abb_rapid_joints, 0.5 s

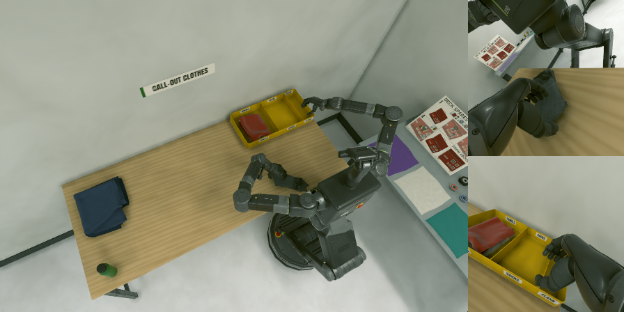R joints 118 52 -115 100 77 -37 58, 590 -188 213, 13 32 -94, 98 9 17, 44, tips 15 17 124, 21 76 125, 4 76 126, -13 76 121, -27 78 109. L joints 79 58 -93 108 126 -72 -90, 315 171 39, -12 -14 -98, 61 77 -18, 61, tips 15 -9 124, 21 -85 125, 4 -85 126, -13 -85 122, -27 -87 109. Torso joints 256. Base. Camera -185 814 1736, 40 -25 -88, -47 -88 4
T_ROB_R: MoveAbsJ [117.8,51.8,-115.0,100.1,77.0,-36.7,58.4], vmax, fine, tool0;
T_ROB_R: g_MoveTo 43.6;
T_ROB_R: Set_thumb [15.3,17.4,124.4];
T_ROB_R: Set_index [20.9,76.1,125.3];
T_ROB_R: Set_middle [3.6,76.0,125.5];
T_ROB_R: Set_ring [-12.8,76.4,121.5];
T_ROB_R: Set_little [-27.2,78.4,109.4];
T_ROB_L: MoveAbsJ [78.6,57.7,-92.7,108.0,126.0,-72.1,-90.1], vmax, fine, tool0;
T_ROB_L: g_MoveTo 61.1;
T_ROB_L: Set_thumb [14.6,-9.0,124.4];
T_ROB_L: Set_index [21.3,-85.1,125.3];
T_ROB_L: Set_middle [3.7,-85.0,125.5];
T_ROB_L: Set_ring [-12.7,-85.3,121.5];
T_ROB_L: Set_little [-27.4,-87.4,109.4];
Set_torso [256.4];
Set_base [0.0,0.0,0.0];

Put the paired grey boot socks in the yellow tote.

T_ROB_R: MoveAbsJ [117.7,51.7,-115.1,100.0,76.9,-36.6,58.5], vmax, fine, tool0;
T_ROB_R: Set_thumb [15.5,17.2,124.4];
T_ROB_R: Set_index [20.8,75.4,125.3];
T_ROB_R: Set_middle [3.7,75.6,125.5];
T_ROB_R: Set_ring [-12.7,76.1,121.5];
T_ROB_R: Set_little [-27.3,78.6,109.4];
T_ROB_L: MoveAbsJ [77.4,56.9,-94.9,106.5,125.3,-70.2,-92.5], vmax, fine, tool0;
T_ROB_L: g_MoveTo 61.5;
T_ROB_L: Set_thumb [14.7,-9.5,124.4];
T_ROB_L: Set_index [21.2,-84.5,125.3];
T_ROB_L: Set_middle [3.7,-85.2,125.6];
T_ROB_L: Set_ring [-12.7,-85.5,121.5];
T_ROB_L: Set_little [-27.3,-87.4,109.4];
Set_torso [257.2];
Set_base [0.1,0.2,0.0];
